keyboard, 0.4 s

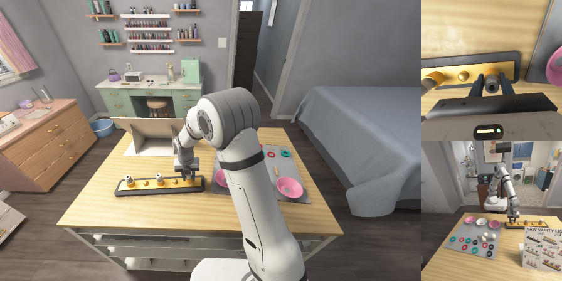R -107 631 484, 1 100 -1, 100 -1 7, 35. Base. Camera 1514, 0 63 78, 100 0 0

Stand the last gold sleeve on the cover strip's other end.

> f7 x5
